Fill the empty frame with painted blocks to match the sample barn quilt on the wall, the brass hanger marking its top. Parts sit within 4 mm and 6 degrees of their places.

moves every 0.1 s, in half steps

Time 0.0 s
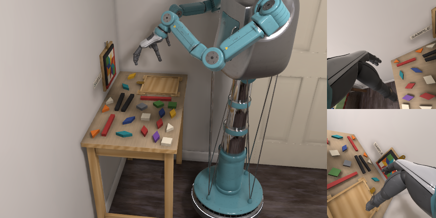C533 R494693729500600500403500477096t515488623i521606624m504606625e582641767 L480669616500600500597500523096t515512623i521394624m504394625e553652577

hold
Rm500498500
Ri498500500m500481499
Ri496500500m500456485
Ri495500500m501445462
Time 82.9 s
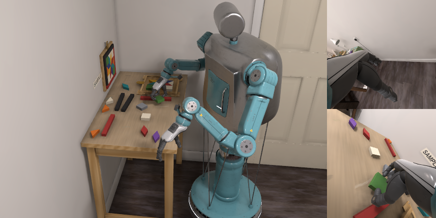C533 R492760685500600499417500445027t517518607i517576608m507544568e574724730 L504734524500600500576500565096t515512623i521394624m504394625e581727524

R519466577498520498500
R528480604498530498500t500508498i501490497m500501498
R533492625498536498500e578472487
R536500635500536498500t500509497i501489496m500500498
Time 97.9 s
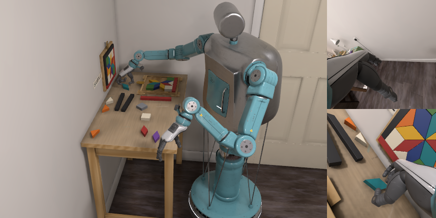C533 R436766738500600500402500480026t516518607i516575607m506543574e529709736 L504734524500600500576500565096t515512623i521394624m504394625e581727524

R500516500t500502500i500498500
R500512500t501507500i501493500
R500508500i500498501
Rt500502499i500497499m500500499
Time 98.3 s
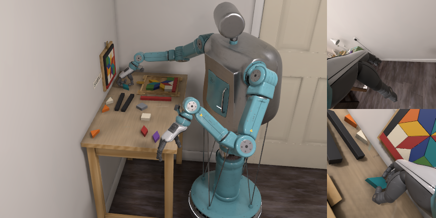C533 R436769738500600500402500480018t517524606i517570607m506543574e529710735 L504734524500600500576500565096t515512623i521394624m504394625e581727524

Rt500504498i501495498m500500497
Rt501507498i502491497
Ri501492497m500500497
R500498500t501510497i501490497m500500497
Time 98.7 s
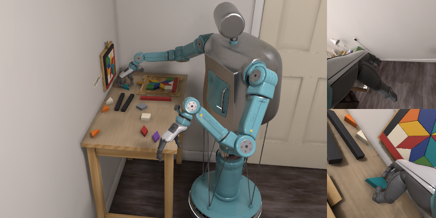C533 R436769738500600500402500480017t517524606i517569607m506543571e529710735 L504734524500600500576500565096t515512623i521394624m504394625e581727524

R500490500m500500497
R502478500m500500497
R512462503498506500500m500500497
R527454507498514500500
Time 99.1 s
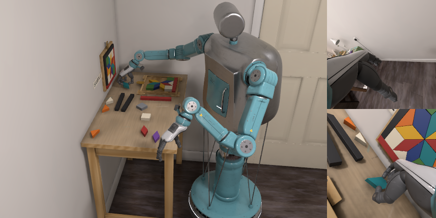C533 R437764738500600499402500482017t517524607i517569608m506543567e531708737 L504734524500600500576500565096t515512623i521394624m504394625e581727524

R551456514498526500500m500500497
R576466519496538500500e588506525
R606480527496552500500e612528509
R627492535498562498500m500501498e628542491
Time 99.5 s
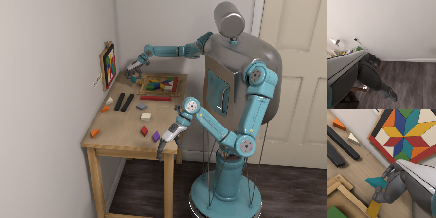C533 R453757742500600497400500509017t517524607i517569608m506543564e549709742 L504734524500600500576500565096t515512623i521394624m504394625e581727524

R636500538500568498500e628544475
R636504538500570500500
R635508536500568500500
R627512533500564498500
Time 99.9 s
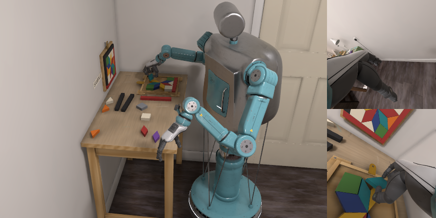C533 R482757750497600498417499556018t517524607i517569608m506544563e576718734 L504734524500600500576500565096t515512623i521394624m504394625e581727524

R604514526498552496500
R574514519498540498500
R545514511500524498500
R524512505500512498500
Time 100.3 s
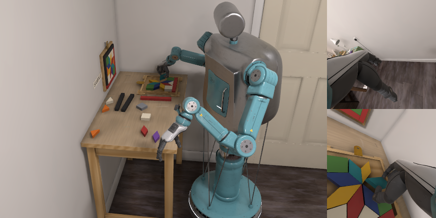C533 R499759755497600498438500578018t517524607i517569608m506544563e587722726 L504734524500600500576500565096t515512623i521394624m504394625e581727524

R510508501
hold
hold
hold
R498506500
